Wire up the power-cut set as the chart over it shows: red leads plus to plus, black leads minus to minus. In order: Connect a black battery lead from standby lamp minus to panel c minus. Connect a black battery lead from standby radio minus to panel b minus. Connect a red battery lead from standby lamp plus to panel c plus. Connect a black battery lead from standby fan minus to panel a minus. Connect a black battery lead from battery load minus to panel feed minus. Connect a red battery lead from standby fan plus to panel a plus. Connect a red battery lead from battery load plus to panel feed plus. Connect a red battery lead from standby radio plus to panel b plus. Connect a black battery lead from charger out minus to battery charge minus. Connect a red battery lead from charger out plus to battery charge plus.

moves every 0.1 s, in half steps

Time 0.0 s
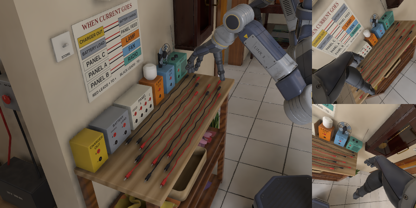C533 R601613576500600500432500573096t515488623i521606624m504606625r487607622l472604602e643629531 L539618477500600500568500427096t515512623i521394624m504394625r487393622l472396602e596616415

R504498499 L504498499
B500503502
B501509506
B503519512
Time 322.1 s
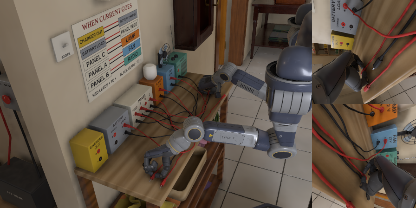C533 R555696575522584549409500540001t515533607i519555609m507544569r491540561l479540555e628678501 L485696434473584453586500450001t518465606i518442607m506457566r490460559l479461554e595670440

R502484499t505521486i505478483m500500497r500500497l500500498 L500480500m500500497r500499497l500499498
R502470499i505478483m500500497r499500497l500500498 L500468500t502483490i504516490l500499498
R504460498t504517490i504482487m500500497l500500498 L503462496t501487493i502512493m500500497l500499498
R502456499t503512493i503486491m500500497r500501497l500501498 L503458496t501492495i502509495m500499498r500499498l500499498
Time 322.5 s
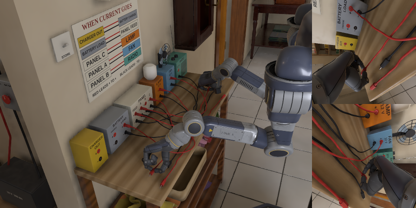C533 R555689576522584550408500540001t516533608i519555610m507544566r490540558l479540553e626678502 L485689434473584453586500450001t518465606i518442608m506456563r490459557l478459551e593670442

R502470499t503511494i503487492m500500497l500501498 L501470497
R502488499i503487492 L501486497m500498499r500498499l500499499
Rm500501498r499501499l500501499 Lm500499500l500499500
hold
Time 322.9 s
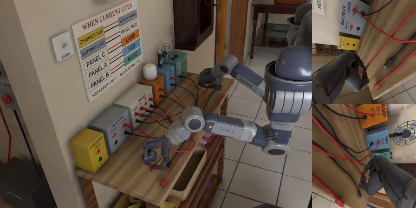C533 R555687576522584550408500540002t517533608i518555610m507544563r490542556l478541551e624678503 L485686434473584453586500450002t518466606i519443608m506455562r490457555l478458550e592669444

hold
Rt501511493r500502499
hold
R502520499
R502542499
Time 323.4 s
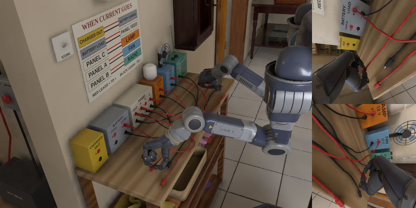C533 R555688576522584549409500540002t517533608i518555610m507545562r490543555l478542551e625678502 L485686434473584453586500450002t518466606i519443608m506455562r490457555l478458551e592669444

R501544497
R501534497
R500518500
R502506499
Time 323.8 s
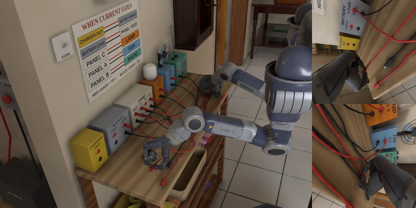C533 R555696576522584550409500540002t517533608i518555610m507545562r490543555l478542551e628678501 L485686434473584453586500450002t518466606i519443608m506455562r490457555l478458551e592669444

R502504499t502513492i503485490 L500500500
R502504499500500500500t503515491i504483489
Rt503516490i504483488
Rt502513493i502487491m500500503r500499502l500499501
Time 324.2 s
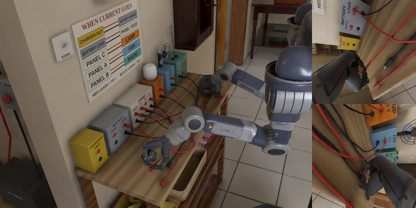C533 R555696576522584550409500540002t517533607i518555610m507545562r490543555l478542551e629678501 L485686434473584453586500450002t518466606i519443608m506455562r490457555l478458551e592669444

Rt501506496i501497495m500499506r500499503l501498505
Rt501500499i499505498m500497509r500499506
Rt501499499i498506498m500499509r500499505l501499507
Ri499506499
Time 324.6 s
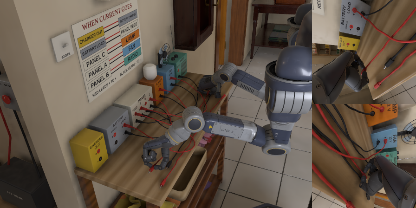C533 R555696576522584550408500540002t516534606i518559608m507542571r490542561l479539556e629678501 L485686434473584453586500450002t518466606i519443608m506455562r490457555l478458551e592669444

Rt501498501m500500502r500500502
R503500501t502498501i500501500m499501501r500500502
R504500503i500499501r500500502l500500501
R504502503
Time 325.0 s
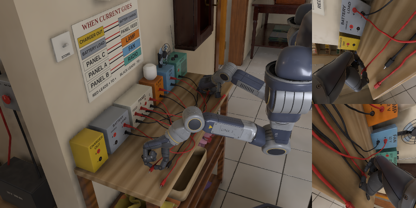C533 R555696576522584550408500540005t517533605i518562608m506543574r490542564l479539559e628678501 L485686434473584453586500450002t518466606i519443608m506455562r490457555l478458551e592669444

R504504503r500499501
Rt502498502r500499501
Rr500499501
Rr500499501
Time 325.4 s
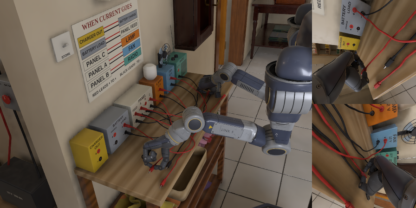C533 R555696576522584550408500540006t518532605i518562608m506544574r490541565l479539560e628678501 L485686434473584453586500450002t518466606i519443608m506455562r490457555l478458551e592669444

Rt501499503
hold
hold
Ri500499500
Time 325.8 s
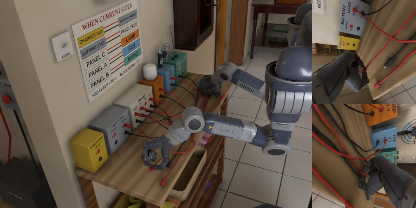C533 R555696576522584550408500540005t518533607i518562608m506544574r490540566l479539560e628678501 L485686434473584453586500450002t518466606i519443608m506455562r490457555l478458551e592669444

Rt500504501i501495500
R504508503t500504500
Ri501494500
Rt501499499i500499499
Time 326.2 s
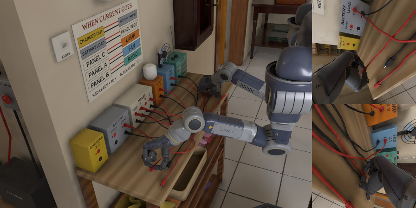C533 R555696576522584550408500540001t517534606i519558609m506544574r490540566l479539560e628678501 L485686434473584453586500450002t518466606i519443608m506455562r490457555l478458551e592669444

R504506503t501507496i501491495m500500498r500501499l500500499
Rt503515492i503485490m501500497r500500497l500500497
Rt503520489i504481487m501500497l501500497
Rm500500497r500500497
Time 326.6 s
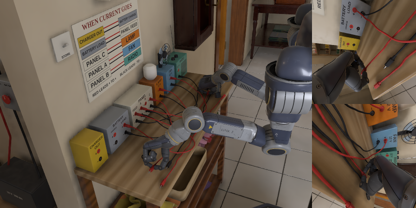C533 R555696576522584550408500540001t517534606i518557608m507544571r490540563l479539557e628678501 L485686434473584453586500450002t518466606i519443608m506455562r490457555l478458551e592669444

Rt503520488m500500497r500500497l501501498
Rm500500497l500500498
R503506501i504480486m500500497r500500497l500500498
Rm500500497l500500498
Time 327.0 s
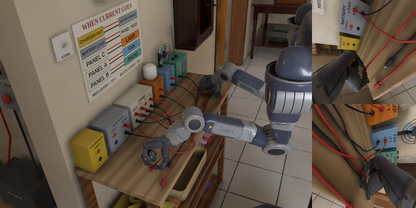C533 R555696576522584550409500540001t516535606i519557608m506544567r490540560l479540555e628678501 L485686434473584453586500450002t518466606i519443608m506455562r490457555l478458551e592669444

R503502501t504520488m500500497r500501497l500501498
R503496501
R503484501m500500497l500501498
R503470501t503519489i503481487m500501498r499501498
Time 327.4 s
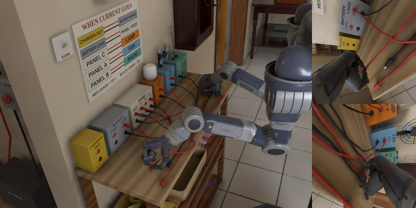C533 R555694576522584550408500540001t517535606i519557609m507544564r490541557l478541552e628678502 L485686434473584453586500450002t518466606i519443608m506455562r490457555l478458551e592669444

R502462499t502515492i502485491m500501498l500501498
R502458499t502510495i502489494m500501498
R502466499r500501499l500501499
R502484499r500502499
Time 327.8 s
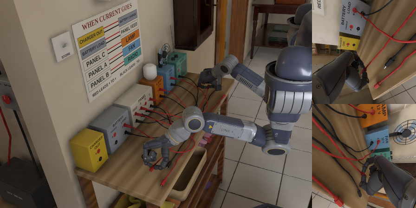C533 R555687576522584550408500540001t517535606i523556609m507545562r490542556l478542551e624678503 L485686434473584453586500450002t518466606i519443608m506455562r490457555l478458551e592669444

hold
hold
hold
R501522497
R502544499
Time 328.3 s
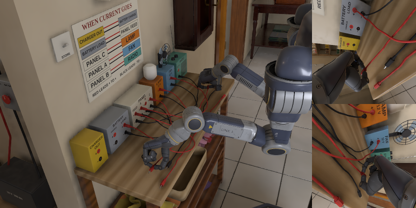C533 R555689576522584550409500540001t517535606i524556609m507545562r490543555l478542551e625678502 L485686434473584453586500450002t518466606i519443608m506455562r490457555l478458551e592669444

R502544499
R502532499
R501518497
hold
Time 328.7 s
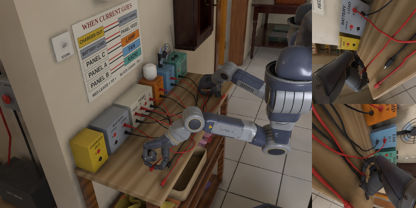C533 R555695577522584550409500540001t517535606i523556608m507545562r490543555l478542551e628678501 L485686434473584453586500450002t518466606i519443608m506455562r490457555l478458551e592669444

Rt503513494i498489493m500500501
Rt503515492i498487491
Rt503517491i500485490
Rt503519489i504482488
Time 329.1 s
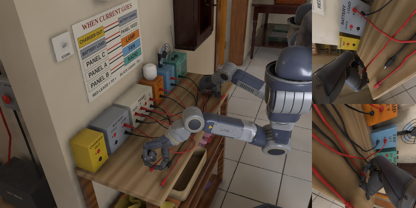C533 R555696576522584550408500540002t517534607i519557609m507545562r490543555l478542551e628678501 L485686434473584453586500450002t518466606i519443608m506455562r490457555l478458551e592669444

Rt503521487i504480486
Ri504481487r500500501
Rt502514492i502488491m500499504r500500503l501498502
Rt501504498i500498497m500498507r500497505l501498506
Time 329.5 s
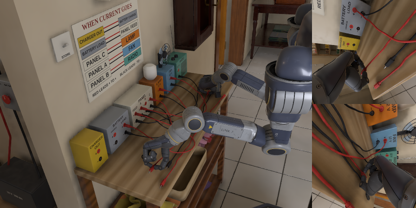C533 R555696576522584550408500540001t517534607i519557609m507545563r490543556l478542551e628678501 L485686434473584453586500450002t518466606i519443608m506455562r490457555l478458551e592669444

Rt500498500i499505499m500499506r500499506l501497506
Rm500499508r500499504l500499506
Rt501497501i499505500m500500506r500500502l500499504
Ri499502500r500500502l500500502
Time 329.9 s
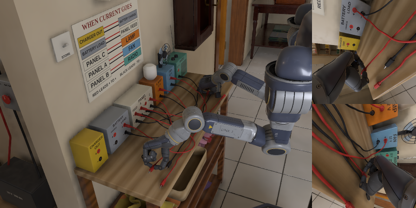C533 R555696576522584550408500540004t517534606i518562608m507543573r490541562l478539558e628678501 L485686434473584453586500450002t518466606i519443608m506455562r490457555l478458551e592669444

R501500497t501497501r500500502l501500501
R500500496i500499500r500500502
R500502496r500500502
R501504497t502498501 Lt500492496i501509494
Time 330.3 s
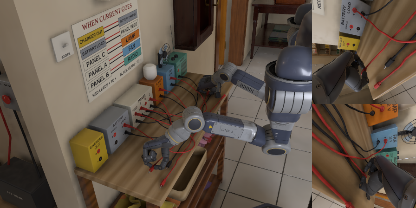C533 R555696576522584550409500540005t517532606i518562608m507543574r490541565l479539559e628678501 L485686434473584453586500450002t518466606i519443608m506455562r490457555l478458551e592669444

Rr500499501
Rr500499501
Rt503499502
hold
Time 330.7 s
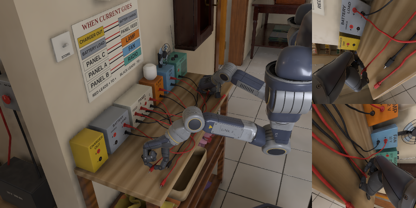C533 R555696576522584550408500540005t516532606i518562608m507543574r490540566l479539559e628678501 L485686434473584453586500450002t518466606i518443607m506455562r490457555l478458551e592669444

hold
hold
hold
Rt502504500i501495500
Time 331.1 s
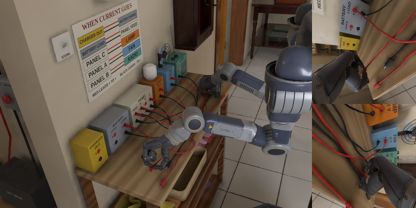C533 R555696576522584550408500540005t517532606i518561608m507543574r490540566l479539559e628678501 L485686434473584453586500450002t518466606i518443607m506455562r490457555l478458551e592669444

Rt501504500
Rt501504500i500495500
R503504496t501501499i500498499
Rt502509495i502491495m500500498r500500498l500500498
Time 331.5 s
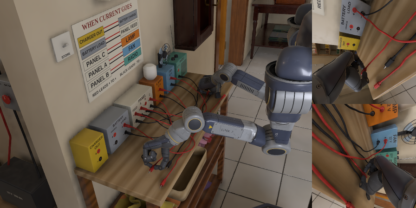C533 R555696576522584550408500540001t517534606i518558608m507543574r490540566l479539559e629678501 L485686434473584453586500450002t518466606i518443607m506455562r490457555l478458551e592669444

Rt503517490i504484490m500500497r500500497
Rt503520488i504481488m500500497l501500497
Rm500500497r500500497
R502504499m500500497r500500497l501501497
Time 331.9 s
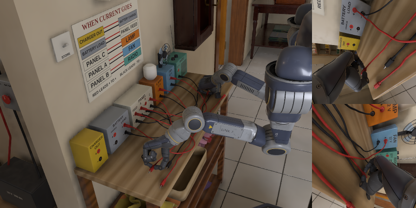C533 R555696576522584550408500540001t517535606i518558608m507544570r490540562l479539556e629678501 L485686434473584453586500450002t518466606i518443607m506455562r490457555l478458551e592669444

Rt503520487m500500497
R502502499m500500497r500500497l500500498
R502496499m500500497l500500498
R502486499m500500497r500501497l500500498
R502472499t503519488m500500497l500501498
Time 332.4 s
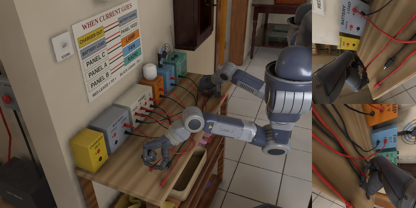C533 R555695576522584550408500540001t517535607i518558608m507544566r490540559l479540553e628678501 L485686434473584453586500450002t518466606i518443607m506455562r490457555l478458551e592669444

R502462499t502515491i503485491m500500497r500501498l500501498
R502458499t502511494i502489494m500500497r500501498
R500464500t502510495i502490495m500501498l500501499
R502480499r499501499
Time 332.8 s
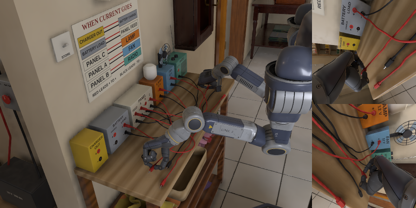C533 R555687576522584550408500540001t517535607i518558608m507544562r491541556l479541551e625678503 L485686434473584453586500450002t518466606i518443607m506455562r490457555l478458551e592669444

Rm500501500r499502499
hold
hold
Le496506488
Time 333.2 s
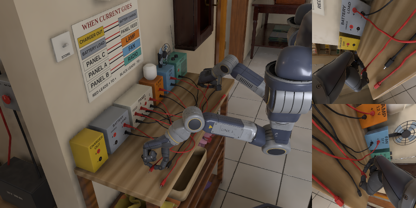C533 R555687576522584550408500540001t518535607i519557608m507545562r490543556l478542551e624678503 L485686434473584453586500450002t518466606i518443607m506455562r490457555l478458551e592669444

Le489520458
Le482530435
Le478530428
Le476524433
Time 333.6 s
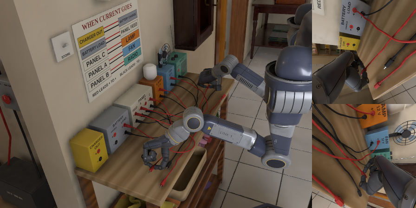C533 R555687576522584550408500540001t518535607i519557608m507545562r490543556l478542551e624678503 L485686434473584452586500450002t518466606i518443607m506455562r490457555l478458551e589674432

Le477516442
Le479510452
Le482508462
Le486506469
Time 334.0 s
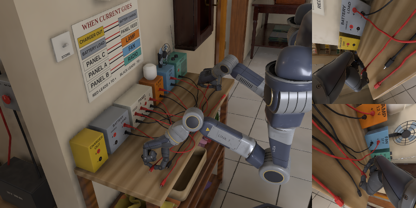C533 R555687576522584550408500540001t518535607i519557608m507545562r490543556l478542551e624678503 L485686434473584453586500450002t518466606i518443607m506455562r490457555l478458551e584677420

Le488504477
Le490502481
hold
Le493500488
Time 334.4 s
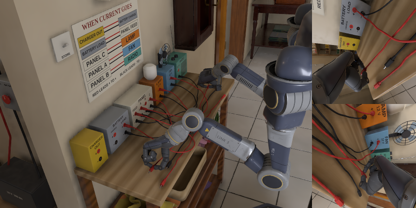C533 R555687576522584550408500540001t518535607i519557608m507545562r490543556l478542551e624678503 L485686434473584453586500450002t518466606i518443607m506455562r490457555l478458551e582678416

hold
R505496497502502499500 L505498493498498501500e494502485
R521490493507506496500 L516492487494496505500e502502474
R540484486515508494500 L530484475489494508500e514500461
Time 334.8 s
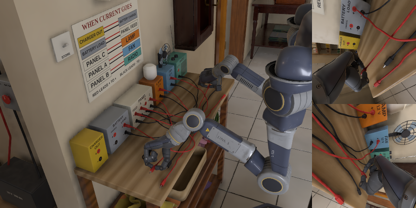C533 R557686575524582551409500542001t518535607i519557608m507545562r490543556l478542551e626678502 L486686433472582450587500451002t518466606i518443607m506455562r490457555l478458551e582678412

R565482473519508492500t501510494i501490494 L553480468484496508500
R582482462519506490500 L570482457481496510500t500490496i502510494
R592484456519504490500t501513493i502488493e611482487 L581484453481496510500t500488494i503512492
R589482455518500491500t501515491i502486491e619472494 L581482456482498509500t500486493i503514491
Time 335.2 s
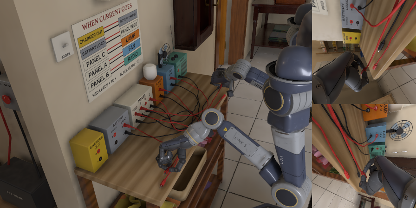C533 R571682569531574560411500546001t518535607i519557608m507545562r490543556l478542551e645676499 L498682426468574441588500453002t518466606i519443607m506455562r490457555l478458551e589676394

R576470465518496491500t501517490i501485489 L569472468481504510500t501484491i504515490
R551458480519492490500t503517490i498484488 L548458488481510510500t501482489i504517488
R505444506519484490500t504519488i500481486 L511444521481516510500t501480488i504518487
R469442527515478490500 L482440552484522508500
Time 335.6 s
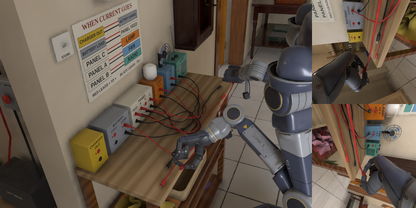C533 R584674563532563571409499541001t516536606i519558608m507545562r490543556l478542551e659671499 L510674421460563434586501449002t518466606i519443607m506455562r490457555l478458551e590673384

R458460536508470494500t504520487 L477456573491530505500t501481489i504517488
R463478533504464498500t504518488i503482487 L485476583496534502500t501485492i503514491
R469488532501464502500t504520487i504480486 L493490585498536501500t500488494i502512493
R469492532501464502500 L495494586500538500500t500490495i502510494
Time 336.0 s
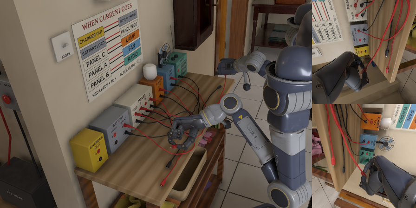C533 R575666571516557580402501519001t517535607i519558608m507545562r490543556l478542551e651675498 L505666438443558441572500431002t518466607i519443607m506455562r490457555l478458551e585677395

R467494536500462500500 L494496587500538500500t500488494i501512493
R465496536500462500500 L492496588500538500500t501487493i500513491
R466496538501464502500 L495496589502538499500t502485491i500515489
R468496537500464500500 L494496587503536501500t504484491i498515488
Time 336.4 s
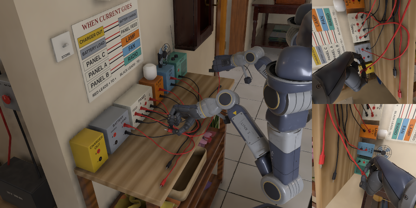C533 R565665580491558581401500489001t517535607i518558609m507545562r490543556l478542551e638677498 L503665460428558461547499412000t515464605i521443608m506455562r490457555l478458551e583678404

R467496536500462500500 L493496585503536501500t505483490i501518486
R464494535501462502500 L493496585500538500500
R465494536501462502500 L491496586500538500500
R465494536500462500500 L491496586502538499500t505483491
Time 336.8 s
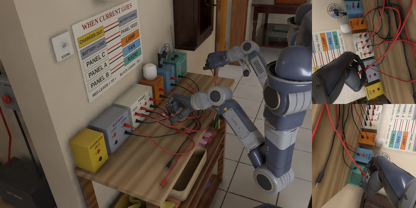C533 R557665588468557576408500462001t517535607i518558609m507545562r490543556l478542551e614677504 L500665481420557482521499402000t515464605i519443608m506455562r490457555l478458551e580678414

R465494536500462500500 L491494586502538499500
R465496536500462500500 L490496584503538501500e486492555
R467500536500464500500e436462567 L490500584503536501500e485490553
R467504536499464498500 L488506581501536497500
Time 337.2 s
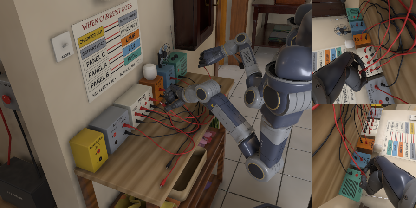C533 R548664596448557564422500437001t517535607i518558609m507545562r490543556l478542551e598670518 L498664501418558505493500400000t516464605i519443608m506455562r490457555l478458551e577677425

R464512535497466495500t503518489i504482488 L483514572499536494500
R463520533493468490500t502514492i503486491m500501499l500501499 L481522562496534488500
R462528531491470487500t501510494i502490493 L477532555494532485500
R461534529490470485500t501512493i502488492 L475538551495532482500
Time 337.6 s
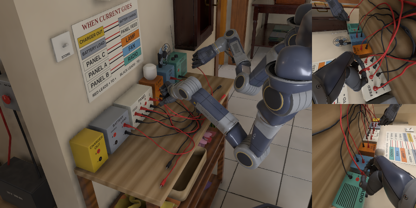C533 R539669604438564546440501420002t518535607i518557608m507546562r490543555l478542550e591661534 L494669517427564523468498405000t516464605i519443608m506455562r490457555l478458551e569672436

R460538528490470485500t501515492i503486491m500500501l500500501 L473540548495532482500
R463538524490474485500t502517490i503484490 L472538542495528482500
R468532517493486486500t502519489i503483488 L475532529494514485500
R474524511494496489500t503520487i504481486 L477522517496504488500
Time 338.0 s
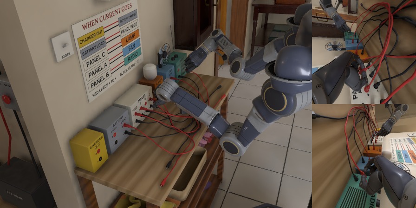C533 R531678609439573530456500410002t517535607i519557608m507546563r490543555l478542551e589650547 L488678527441574532451499413000t516464605i519443608m506455562r490457555l478458551e559666445

R482514505496500493500t503521487 L484514508496500493500t505483491
R490508503497502495500t503521486 L489508501498500496500t505488494i503514489
Rt502519488i504483488 L496504500499500498500t504492497i501510492m500500499r499499499l500500499
Rt502514492i503487492m500500499l501500499 Lt502494498i501508494
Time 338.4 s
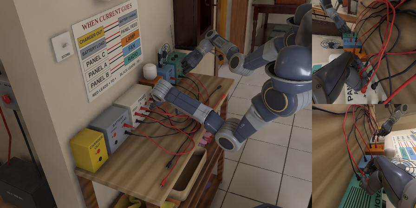C533 R528681610442577528456500410002t518535607i518557608m507546563r490543555l478542551e589647550 L485681528444577531451500413001t519465606i519444607m506455562r490457555l478458550e556664447

Rt501510494i502490494 Lt500491496i502509496l501500500
R500498496 Lt499490495m500500501r500500501l501500501
hold
Rm500500501l500500501
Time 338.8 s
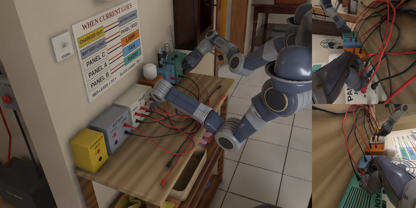C533 R528681610442577528456500410002t518535607i518557608m507546562r490543555l478542550e589647550 L485681528444577531451500413001t518465606i519444608m506455562r490456556l478458551e556664447

hold
hold
hold
hold
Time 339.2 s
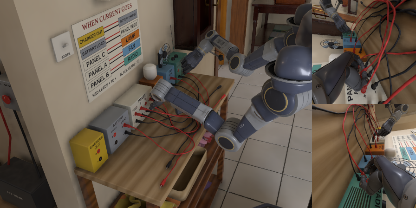C533 R528681610442577528456500410002t518535607i518557608m507546563r490543555l478542551e589647550 L485681528444577531451500413001t518465606i520444608m506455563r490456556l478458551e556664447

R500496496
hold
hold
hold
R496496502499496498500 L497502499499498498500
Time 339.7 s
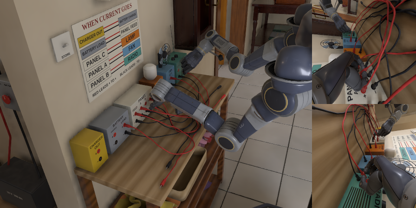C533 R528681610442577528456500410002t518535607i518557608m507546563r490543555l478542551e589647550 L485681528444577531451500413001t518465606i520444608m506455563r490456556l478458551e556664447

R494492505498492496500 L493504499498496496500
R496492505 L491506500498496496500
R498496501 L491506500498496496500
R496498497 L489504501t501489494i501511494
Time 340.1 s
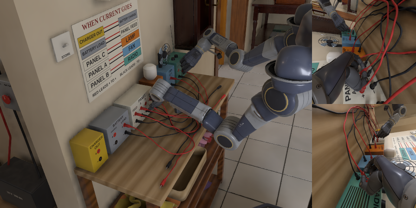C533 R527680611442578526459500409002t518535607i518557608m507546563r490543555l478542551e589643553 L484682529445579528453500411001t518465606i520444608m506455563r490456556l478458551e555663448

R492500497 L490504503t501487493i501512493
R489502497 L488504504t502485491i503514491
R490502498 L491504505t502483490i502516489
L496504502t503482489i501518488
